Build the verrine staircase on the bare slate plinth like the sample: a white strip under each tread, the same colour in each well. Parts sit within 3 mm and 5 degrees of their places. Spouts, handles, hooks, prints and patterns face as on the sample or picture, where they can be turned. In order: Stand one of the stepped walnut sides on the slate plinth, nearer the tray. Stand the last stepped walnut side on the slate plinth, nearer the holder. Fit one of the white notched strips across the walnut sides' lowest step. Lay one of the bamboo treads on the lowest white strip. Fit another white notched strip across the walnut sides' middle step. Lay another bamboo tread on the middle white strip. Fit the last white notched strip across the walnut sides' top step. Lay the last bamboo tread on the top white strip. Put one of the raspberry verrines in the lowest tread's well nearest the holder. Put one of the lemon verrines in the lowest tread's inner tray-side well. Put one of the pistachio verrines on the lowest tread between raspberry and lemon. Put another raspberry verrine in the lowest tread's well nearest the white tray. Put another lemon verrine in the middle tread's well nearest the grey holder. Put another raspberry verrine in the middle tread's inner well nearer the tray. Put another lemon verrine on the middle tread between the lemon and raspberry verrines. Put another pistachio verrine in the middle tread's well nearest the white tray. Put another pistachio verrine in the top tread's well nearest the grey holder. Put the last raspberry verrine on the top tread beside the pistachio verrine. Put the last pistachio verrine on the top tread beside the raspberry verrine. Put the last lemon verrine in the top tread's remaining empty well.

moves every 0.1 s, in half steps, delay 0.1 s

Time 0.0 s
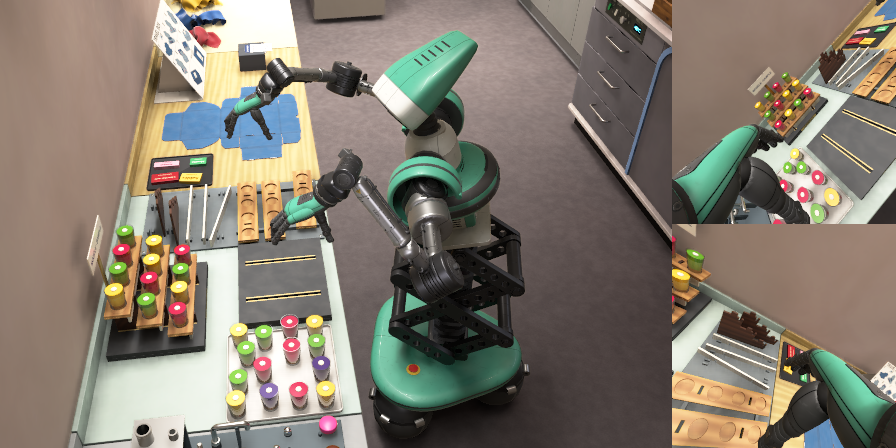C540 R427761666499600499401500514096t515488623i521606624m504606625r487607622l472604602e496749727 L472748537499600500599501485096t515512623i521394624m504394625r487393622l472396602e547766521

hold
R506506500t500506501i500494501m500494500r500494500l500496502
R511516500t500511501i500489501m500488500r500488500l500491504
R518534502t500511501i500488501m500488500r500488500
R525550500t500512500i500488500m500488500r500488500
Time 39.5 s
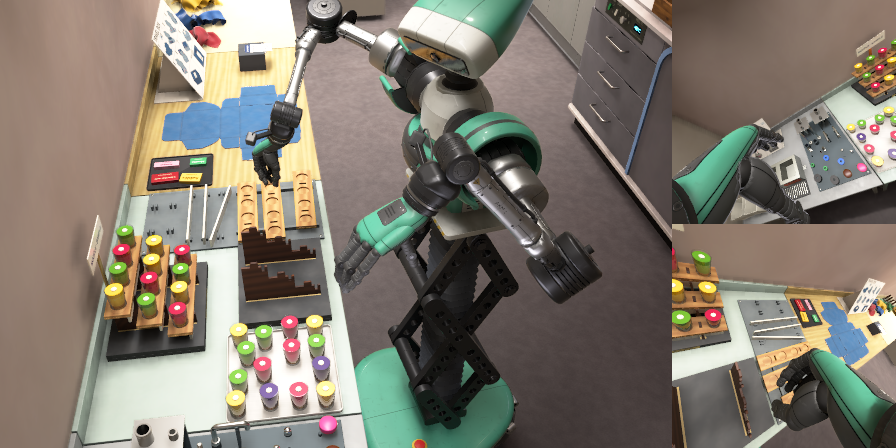C540 R446762610516597480427525564019t515530624i521563625m504564625r487565622l472566610e488683680 L509683439499600500596501526096t515512623i521394624m504394625r487393622l472396602e587697454

R438556574489466497500e545552557
R437560573492466500500
R436562566496468504500
R434564559500468508500
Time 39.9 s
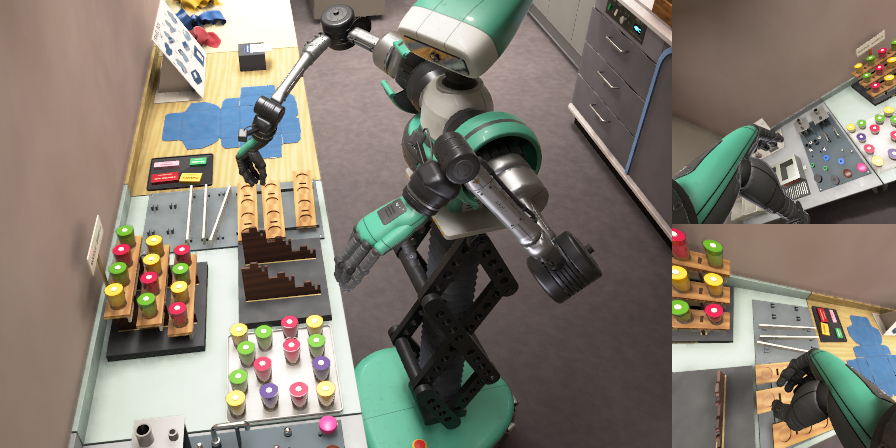C540 R434774625524595477415531541019t515530624i521563625m504564625r487565622l472566610e495692688 L509682439499600500596501526096t515512623i521394624m504394625r487393622l472396602e587697454

R436568552506470514500
R436570546508470520500e489528489
R437570539511472523500
R439570535512474524500
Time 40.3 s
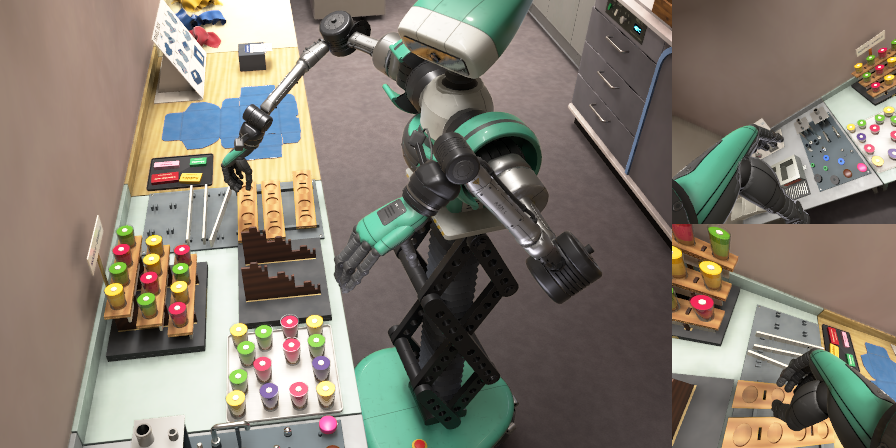C540 R420788637518597486405520522019t515530624i521563625m504564625r487565622l472566610e493697686 L509682439499600500596501526096t515512623i521394624m504394625r487393622l472396602e587697454

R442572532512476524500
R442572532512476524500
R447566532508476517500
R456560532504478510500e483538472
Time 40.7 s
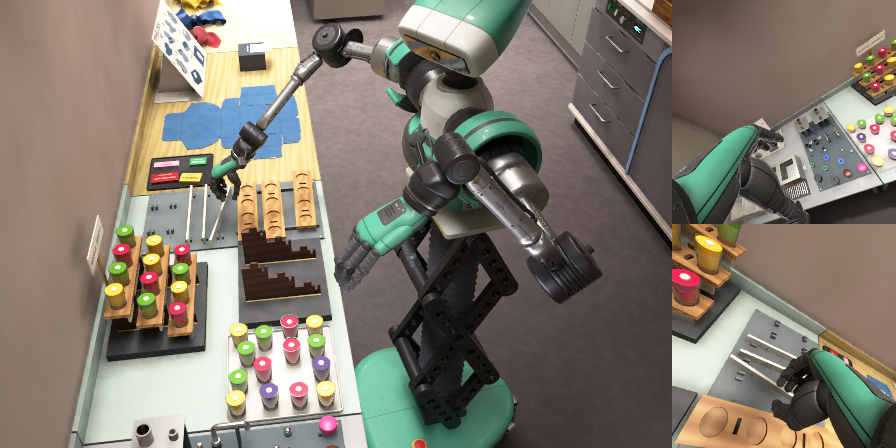C540 R408803645503600497400503504019t515530624i521563625m504564625r487565622l472566610e488704680 L509683439499600500596501526096t515512623i521394624m504394625r487393622l472396602e587697454

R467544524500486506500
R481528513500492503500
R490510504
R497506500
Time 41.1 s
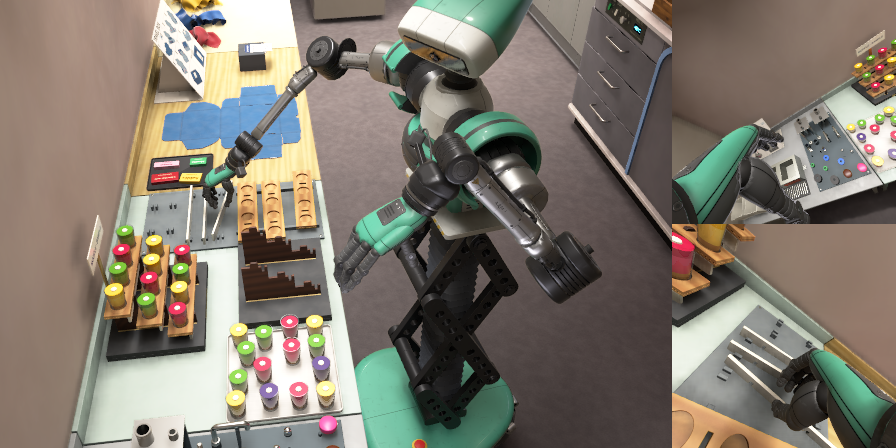C540 R402812650500600499400500494019t515530624i521563625m504564625r487565622l472566610e485708676 L509682439499600500596501526096t515512623i521394624m504394625r487393622l472396602e587697454

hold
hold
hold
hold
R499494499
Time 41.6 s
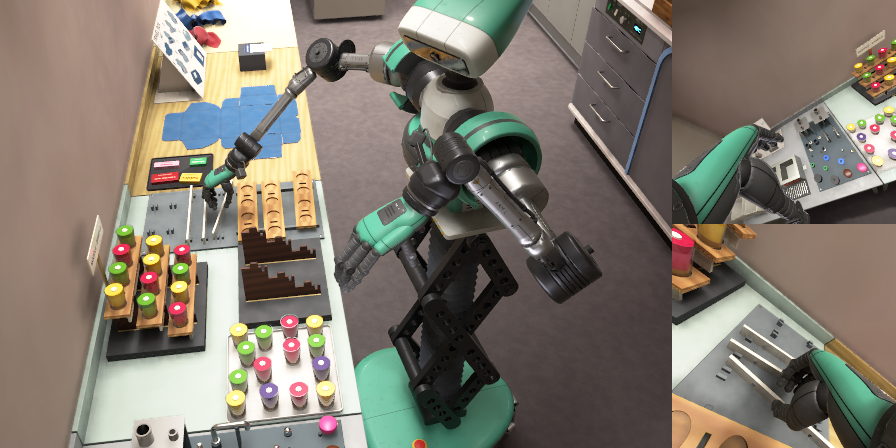C540 R402812650500600499400500495019t515530624i521563625m504564625r487565622l472566610e485709676 L509682439499600500596501526096t515512623i521394624m504394625r487393622l472396602e587697454

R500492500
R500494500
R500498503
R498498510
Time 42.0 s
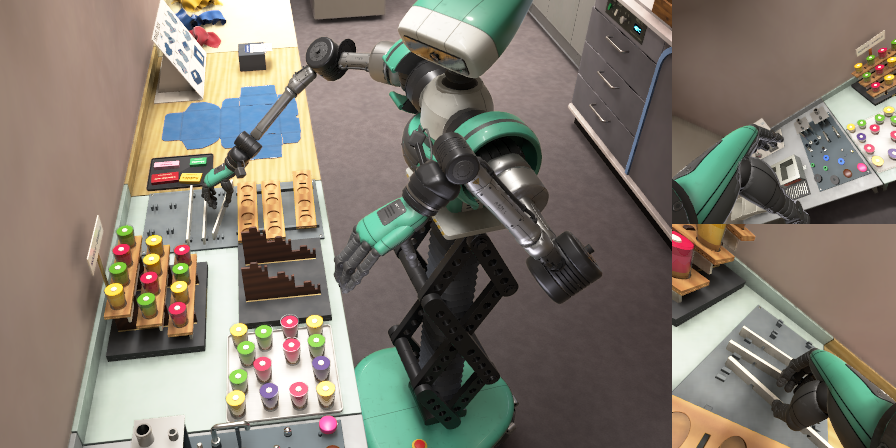C540 R402811650500600499400500495019t515530624i521563625m504564625r487565622l472566610e485708677 L509683439499600500596501526096t515512623i521394624m504394625r487393622l472396602e587697454

R498500521
R498502535499500501500e510506513
R500504542e510508513
R501504530e507504507
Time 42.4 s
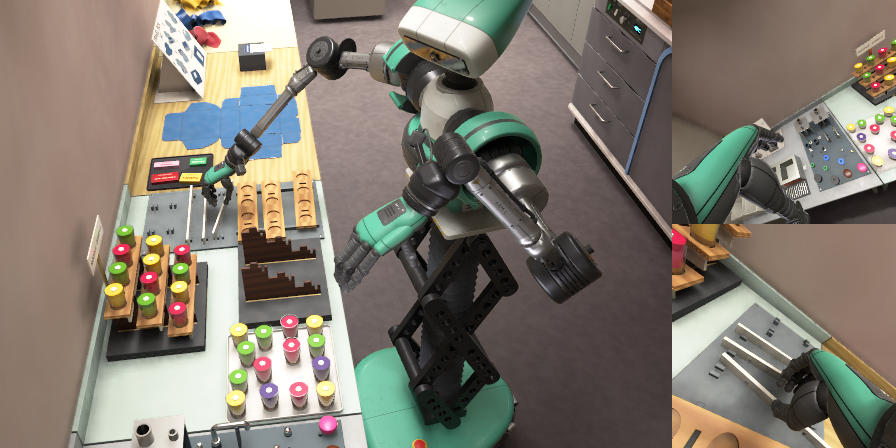C540 R401812655500600498400500495019t515530624i521563625m504564625r487565622l472566610e487709678 L509683439499600500596501526096t515512623i521394624m504394625r487393622l472396602e587697454

Re501498501
hold
hold
R500498500499500499500
